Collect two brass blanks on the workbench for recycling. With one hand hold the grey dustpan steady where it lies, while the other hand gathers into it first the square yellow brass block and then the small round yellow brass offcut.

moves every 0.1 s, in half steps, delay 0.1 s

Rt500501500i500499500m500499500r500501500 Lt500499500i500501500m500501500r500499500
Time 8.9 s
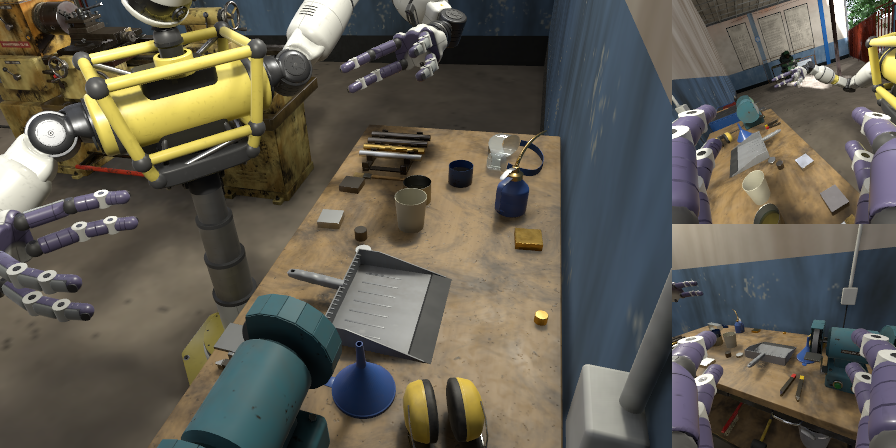C535 R387622413600507503503501400202t529383735i529616735m471616735r471384735e227688464 L519608566435507424429530563202t529617735i529383734m471383734r471617734e520565728

R507502502501500502500t500512500i500488500m500488500r500512500 L501502494495498494500t500488500i500512500m500512500r500488500
R516504508502502506500 L505504486485496484500i500512500m500512500r500488500
R531506514504504512500t500510500i500489500m500489500r500511500 L509508475476494473500t500489500i500511500m500511500r500489500
R543508520505504516500t500506499i500490499m500490499r500510499 L514512469469492463500t500494500i500511500m500511500r500489500
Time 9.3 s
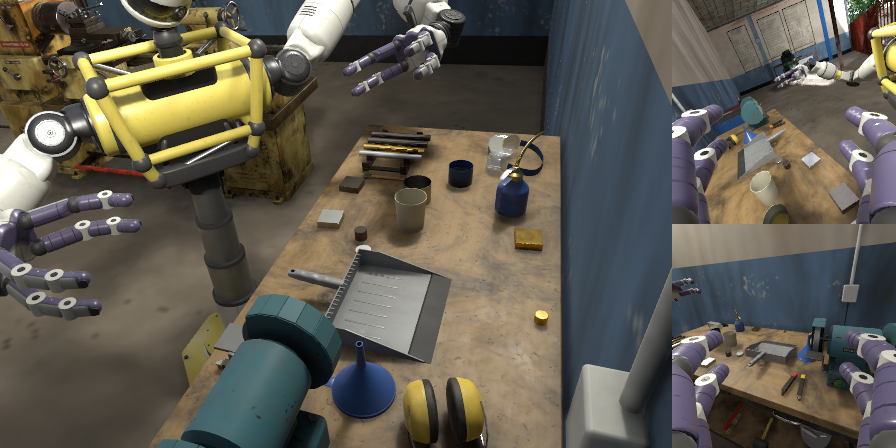C535 R390623414599511503502503400183t529396735i529604735m471604735r471396735e227685462 L520609563437507422432544559183t529605735i529396735m471396735r471604735e522570730

R552512525506504521500t500505500i500489500m500489500r500511500 L518514458460488455500t500495500i500511500m500511500r500489500
R559516527508506524500t500506500i500489500m500489500r500511500 L518518448453484446500t500495500i500511500m500511500r500489500
R567516531508508524500t500507500i500488500m500488500r500511500 L522520440450484442500t500493500i500511500m500511500r500489500
R571516533506506524500t500508500i500489500m500489500r500511500 L525520438449486441500t500492500i500511500m500511500r500489500
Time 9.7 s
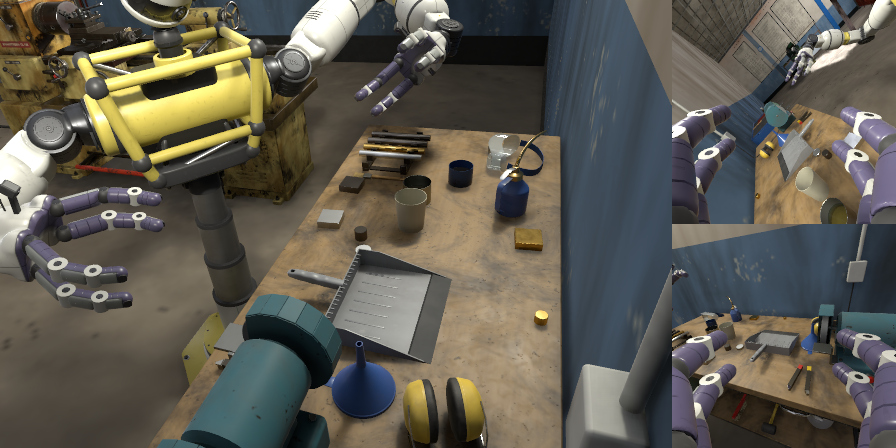C535 R400626419597524501499508400164t529402735i529592735m471592735r471408735e230677456 L523611554444504417448576538165t529598735i529407735m471407735r471593735e528581732

R569516530507506525500t500508500i500489500m500489500r500511500 L526522429448488439500t500492500i500511500m500511500r500489500
R564514527507506525500t500509500i500488500m500488500r500511500 L526524426449490438500t500492500i500511500m500511500r500489500
R555512525508506524500t500509500i500488500m500488500r500511500 L528524425453494440500t500491500i500512500m500512500r500488500
R555512525508506527500t500509500i500488500m500488500r500512500 L528522422455498439500t500491500i500512500m500512500r500488500
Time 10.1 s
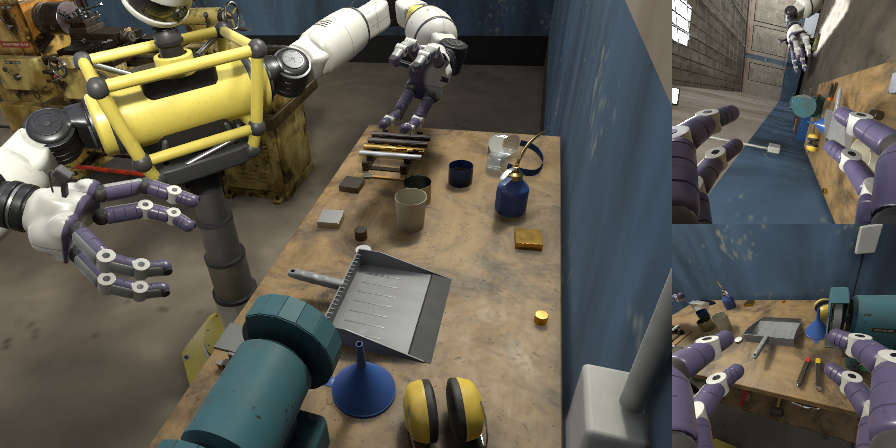C535 R414630425592540498492512401139t529413735i529578735m471578735r471422735e242669445 L529616540448496415488599502141t529588735i529421735m471421735r471579735e542603727

R560512525508506527500t500509500i500488500m500488500r500512500 L529522420458502436500t500491500i500512500m500512500r500488500
R562512525508506527500t500510500i500488500m500488500r500512500 L530522421460504435500t500491500i500512500m500512500r500488500
R562514528508508527500t500510500i500488500m500488500r500512500 L530520418461506434500t500490500i500512500m500512500r500488500
R564514527508508527500t500510500i500488500m500488500r500512500 L533522416464508434500t500490500i500511500m500511500r500489500
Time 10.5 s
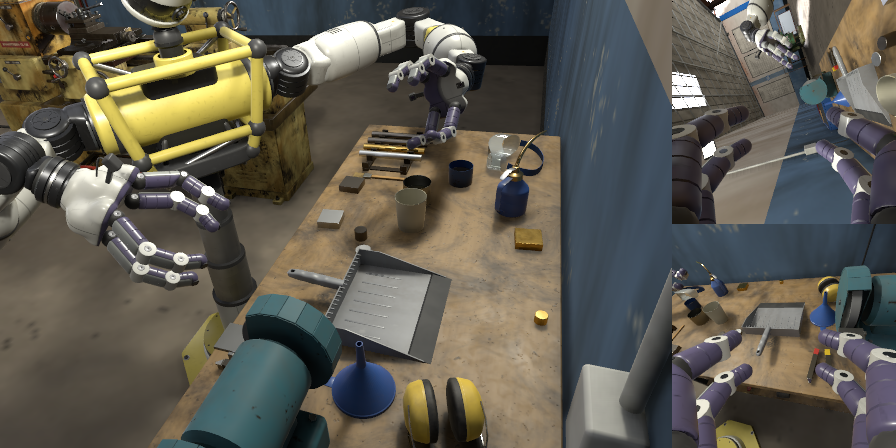C535 R425634430582557497485517403112t529425735i529563735m471563735r471436735e261660435 L534620524442495419533590471115t529576735i529436735m471436735r471564735e557620710

R565516528508506527500t500511500i500488500m500488500r500512500 L536524419468512433500t500490500i500505500m500505500r500495500
R561516526507506525500t500512500i500488500m500488500r500512500 L536522422473514432500t500489500i500504500m500504500r500496500
R557518524508506524500t500512500i500488500m500488500r500512500 L537522421479514430500t500488500e539540381
R556520523508506524500t500512500i500488500m500488500r500512500 L538522422482516428500t500498499i500505499m500505499r500495499
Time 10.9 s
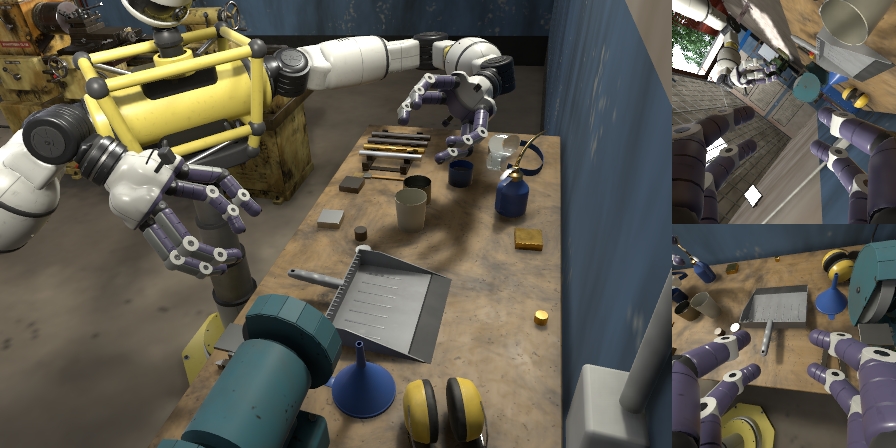C535 R438638435570571498477519405084t529439735i529549735m471549735r471450735e283651429 L541625508433507426565556448094t529563735i529443735m471443735r471557735e569635687

R558526526507506522500t500512500i500494500m500494500r500506500 L543524421486518423500t500493499i500515498m500515498r500485498
R561532526504504515500t500512500i500495500m500495500r500506500 L544528426493518422500t500496499i500504499m500504499r500496499
R563538529503504510500t500512500 L543526431500518422500t500488499i500511498m500511498r500489498
R562544528501504507500t500502499i500493499m500493499r500507499 L543524434504518421500t500499500i500492501m500492501r500508501
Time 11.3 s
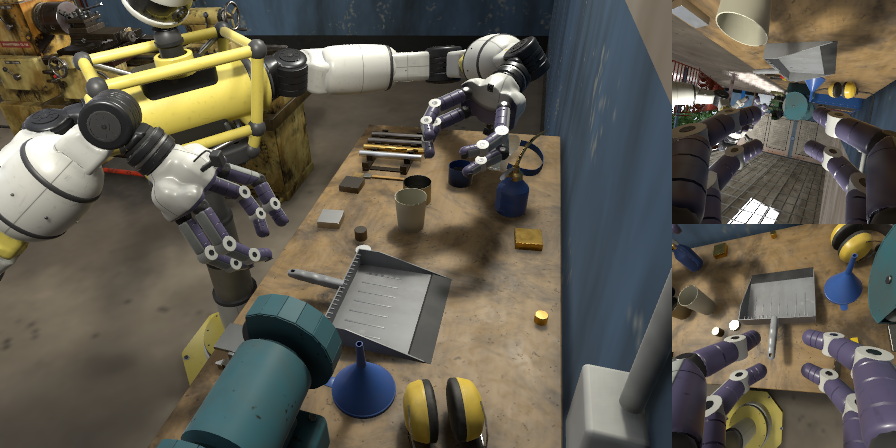C535 R449644441559581500471521406060t529455735i529540735m471540735r471460735e302644427 L550632493434536434573512433077t529555734i529453733m471453733r471547733e575639660

R561548526501502507500t500508498i500485496m500485496r500515496 L544526436509520420500t500501501
R557552524502502506500t500504499i500496499m500496499r500504499 L545530440511518420500t500504501e498438390
R549546520502502503500t500510499i500493498m500493498r500508498 L544530443510518419500
R539538518501502502500t500499501i500509502m500509502r500491502 L545528447510520419500
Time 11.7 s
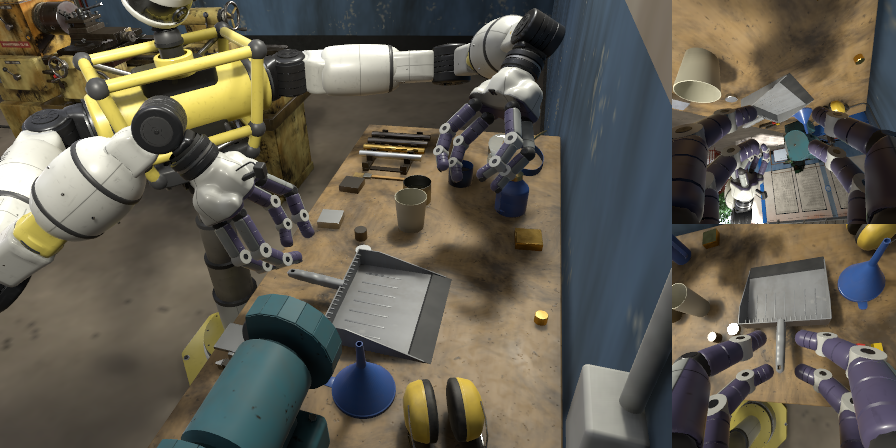C535 R461655446553585500468520407042t529463733i529530733m471530733r471469733e316644429 L560640481453570446558478421083t529554735i529446734m471446734r471554734e577631634

R530526512500502500500i500508502m500508502 L552530452510524421500
R520520510500500500500 L557534459508528425500
R512512506500500500500 L562540472512532430500
L564550488521532436500
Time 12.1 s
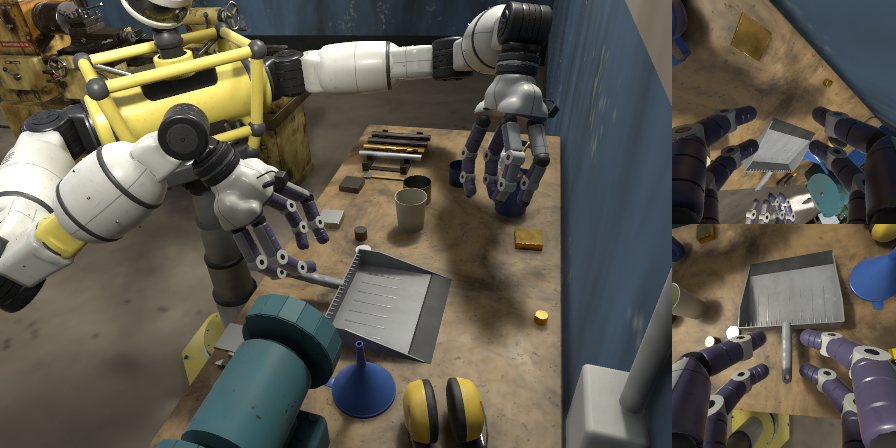C535 R467660449551586500467520408051t529461734i529538735m471538735r471462734e322645430 L573648472485589458523462411083t529555735i529446734m471446734r471554734e574621617

L560554499529528442500
L554556504531524448500
L546552507530518454500
L540546509525514460500
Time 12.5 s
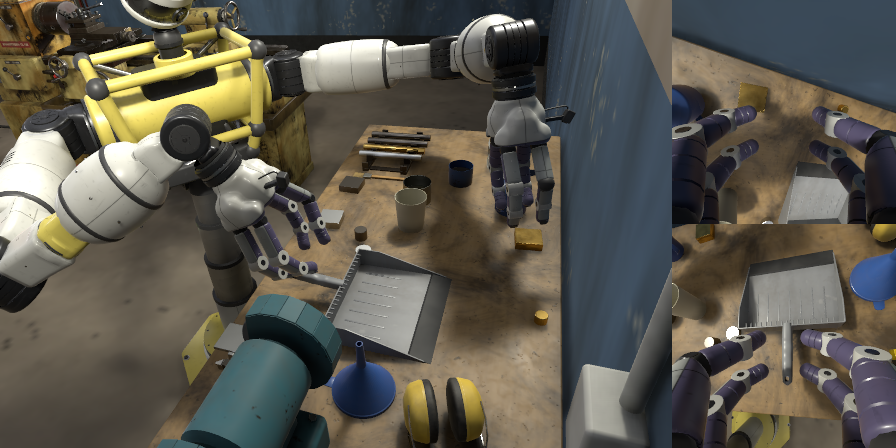C535 R467660449551586500467520408051t529461734i529538735m471538735r471462734e323645430 L587660473515596478489480403083t529555735i529446734m471446734r471554734e570616603

L536540510521512466500
L529534508519510472500e492490483
L522528506514508479500
L516520505511506484500
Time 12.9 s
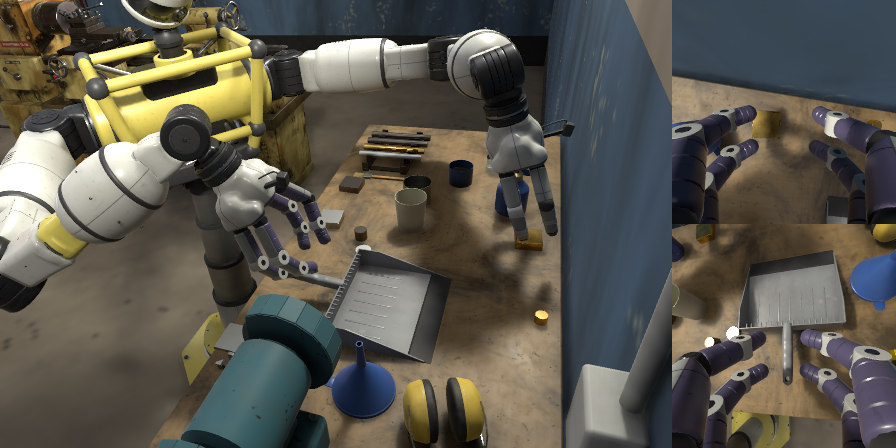C535 R467660449551586500467520408051t529461734i529538735m471538735r471462734e323645430 L594666475531594488479495402083t529555735i529446734m471446734r471554734e569615600

L509516505507504489500
hold
hold
hold
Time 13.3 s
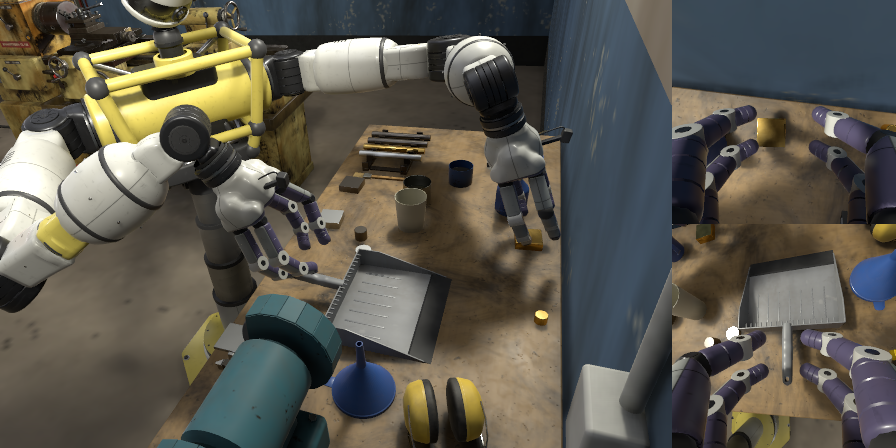C535 R467660449551586500467520408051t529461734i529538735m471538735r471462734e323645430 L596669475537593491476500403083t529555735i529446734m471446734r471554734e568614598

R504516502 L514510512
R507536502 L527524522498502501500
R510552503 L534540527498504501500
R508552501499502498500e496536505 L530550525
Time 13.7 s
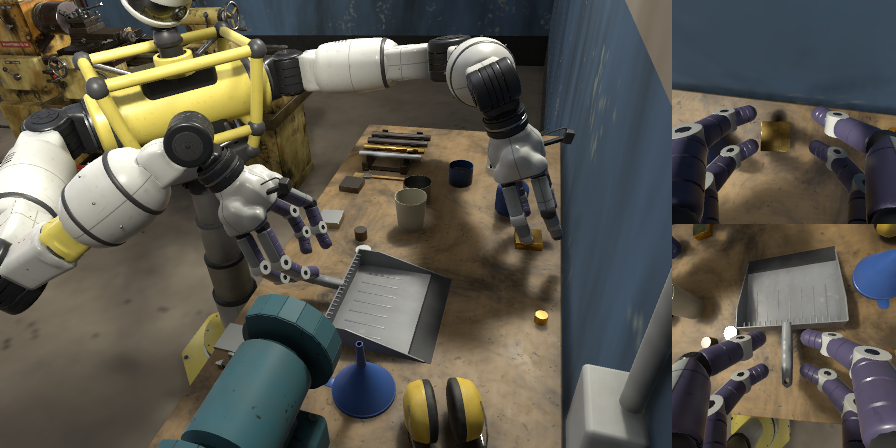C535 R468665449551586500467520408051t529461734i529538735m471538735r471462734e323647431 L599672478536593491476500403083t529555735i529446734m471446734r471554734e569615601

R506544501 L515546513500502500500
R506534501 L505536506500502500500
R503518500 L500520500
hold
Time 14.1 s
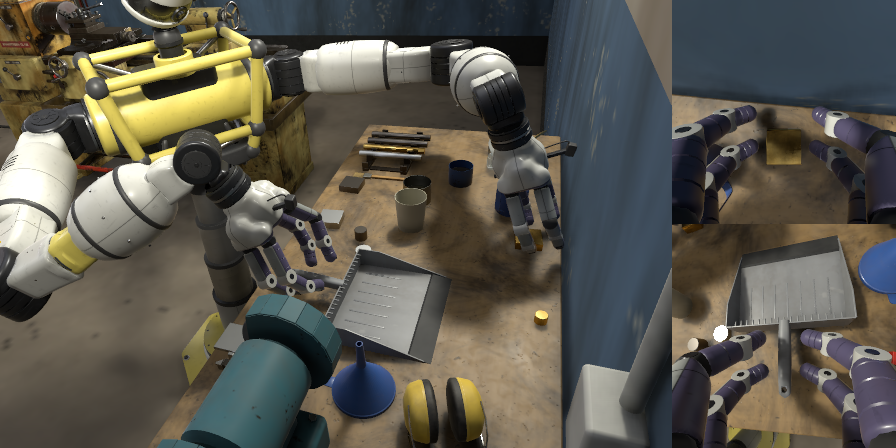C535 R469673449552586499466520408051t529461734i529538735m471538735r471462734e322653431 L602680481536593490474500404083t529555735i529446734m471446734r471554734e571620606

hold
hold
Rt500505500i500494500m500494500r500505500
Rt500511500i500488500m500488500r500511500 L500504500
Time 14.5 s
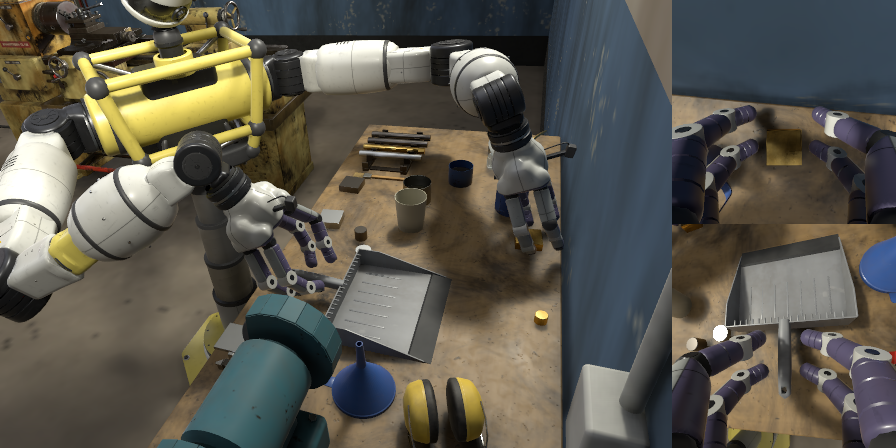C535 R469674449552586499466520408051t529461734i529538735m471538735r471462734e322654431 L602681481536593490474500404083t529555735i529446734m471446734r471554734e571620606

Rt500511500i500488500m500488500r500511500 L498508501
Rt500511500i500488500m500488500r500511500 L498512501
Rt500510500i500495500m500495500r500510500 L500512500
Rt500504500i500495500m500495500r500504500 L500512500
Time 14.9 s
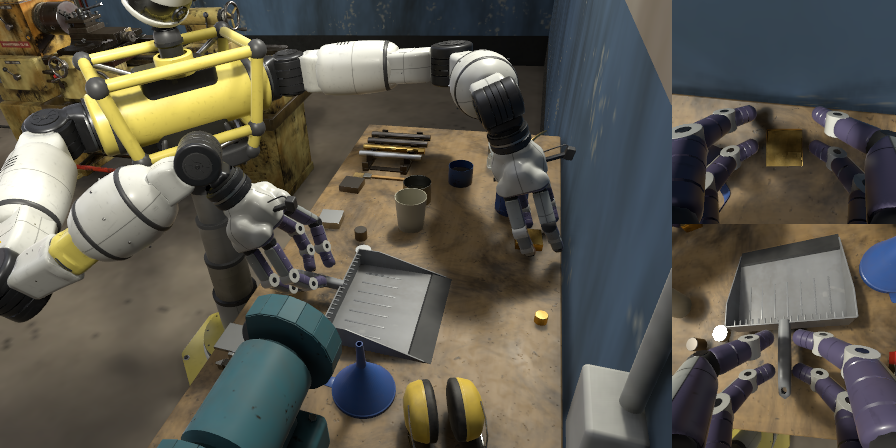C535 R469674449552586499466520408024t529475734i529524735m471525735r471474734e322654431 L602682481536593490474500404083t529555735i529446734m471446734r471554734e571621606

Rt500504500i500496500m500500499r500505500 L500500500
Rt500500499i500496499m500495499r500503499
Rt500501499i500497498m500495498
hold
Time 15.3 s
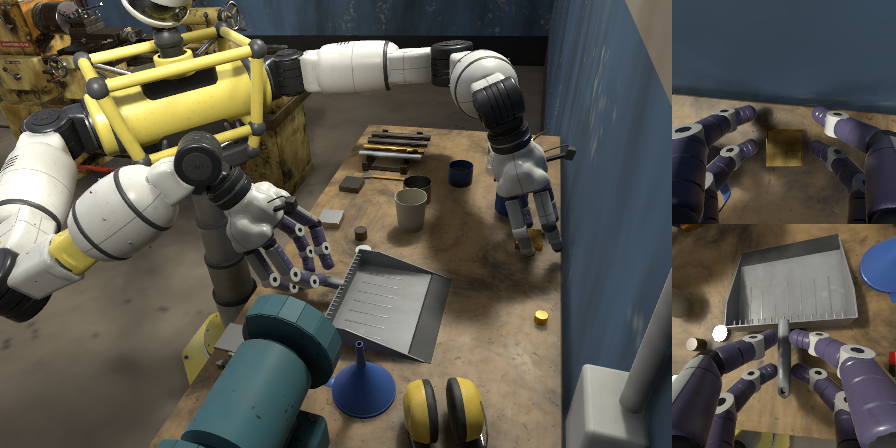C535 R469674449552586499466520408015t529479734i529520734m471523735r471478735e322654431 L602682481536593490474500404083t529555735i529446734m471445734r471555734e571621606

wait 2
Rt500503499i500496499m500492497r500507497
Rt500506498i500491497m500487495r500512495
Rt500506498i500491497m500487495r500513495
Lt500499500i500501500m500501500r500499500
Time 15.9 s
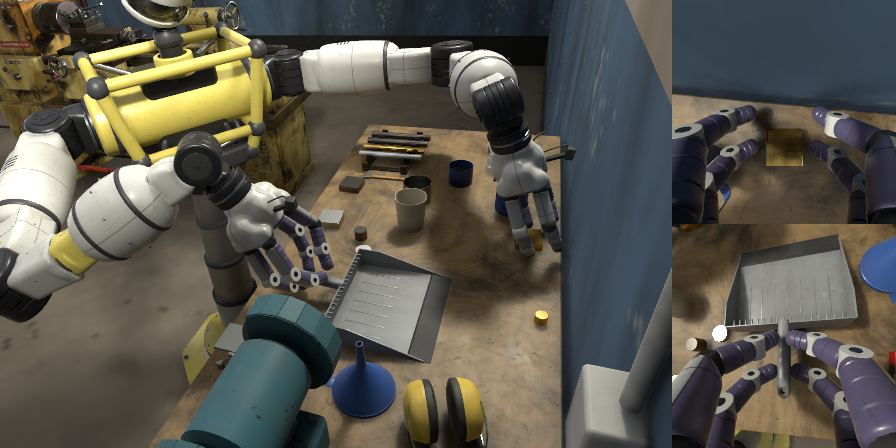C535 R469674449552586499466520408004t529484732i529513731m471522734r471478734e322654431 L602682481536593490474500404083t529555735i529446734m471445734r471555734e571621606

Lt500488500i500512500m500512500r500488500
Rm500487496 L498500501
Lt500488500i500512500m500512500r500488500
Lt500488500i500512500m500512500r500488500
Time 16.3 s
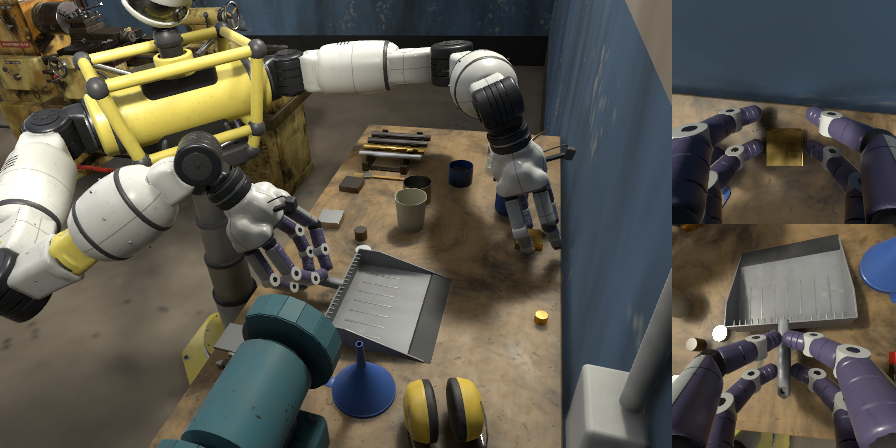C535 R469674449552586499466520408000t529485731i529510730m471522734r471478734e322654431 L602682481536593490474500404063t529544735i529456734m471455734r471545734e571621606

Lt500488500i500512500m500512500r500488500
L500500500t500488500i500512500m500506500r500501500
L500502500t500500499i500500499m500504498r500496498
Lt500499498i500504497m500510496r500489496
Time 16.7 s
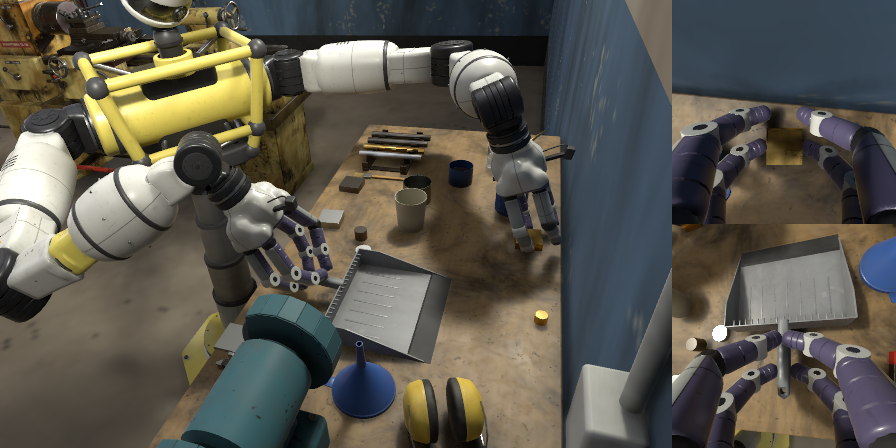C535 R469674449552586499466520408000t529485731i529510730m471521734r471478734e322654431 L601682481536593490474500404035t529530735i529469734m471460735r471543735e571621606

Lt500495496i500510495m500518494r500479494
Lt500490496i500516494m500522493r500476493
Lm500522494
Li500506499
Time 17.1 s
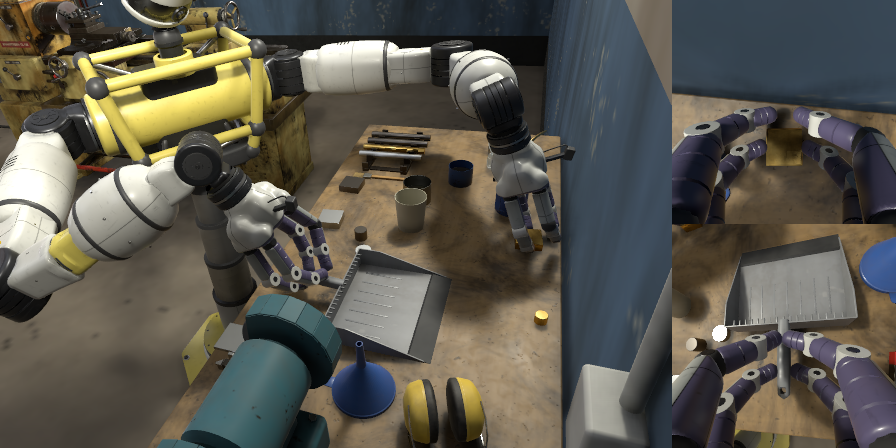C535 R469674449552586499466520408000t529485731i529510730m471521734r471478734e322654431 L602682481536593490474500404019t529524730i529480729m471461734r471541734e571621606

L494500495t500499500r500477494
L486500488
L478498482
L474498480
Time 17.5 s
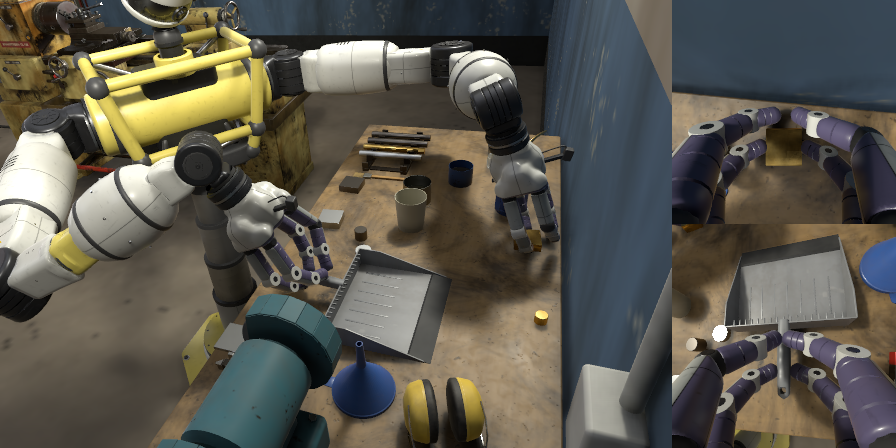C535 R470674449552586499466520408000t529485731i529510730m471521734r471478734e322654431 L600682480536593490474500404014t529522730i529483729m471460734r471540734e571621605

L474498480
L477498480
L477496480
L476494478
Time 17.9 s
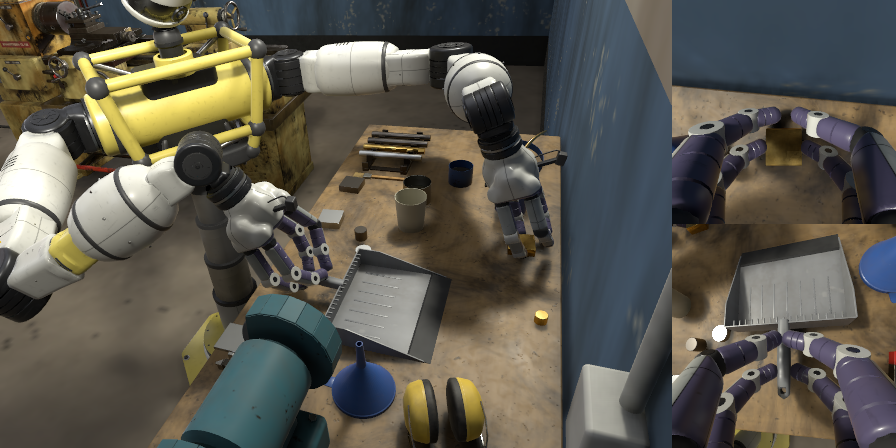C535 R469674449552586499466520408000t529485731i529510730m471521734r471478734e322654431 L595682476536593490474500404014t529522730i529483729m471460734r471540734e570621601

L472488476500504500500
L470482475500506500500
L465480471498508501500
L463482468498508501500
